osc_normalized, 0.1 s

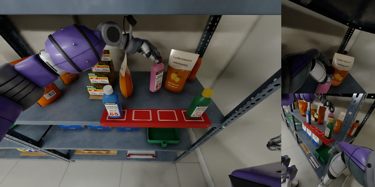R 151 -455 65, -13 32 -94, 93 36 0, 96, tips 15 -12 123, 21 106 124, 4 106 125, -13 107 122. L 577 -144 202, -28 -72 -63, -93 36 0, 23, tips 15 -27 124, 23 -66 125, 5 -64 125, -11 -43 55. Base. Head -8 44. Camera 169 -11 390, 71 -10 -70, -14 -99 0

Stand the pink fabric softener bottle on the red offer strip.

[0.000, 0.000, 0.000, 0.000, 0.000, 0.000, -1.00, 0.000, 0.000, 0.000, 0.000, 0.000, 0.000, 0.000, 0.000, 0.000, 0.000, 0.000, 0.000, -0.091, 0.039, 0.019, -0.005, -0.006, -0.099, 0.83, 0.000, 0.000, 0.000, 0.000, 0.000, 0.000, 0.000, 0.000, 0.000, 0.000, 0.000, 0.000, 0.000, 0.000, 0.000, 0.000, 0.000]
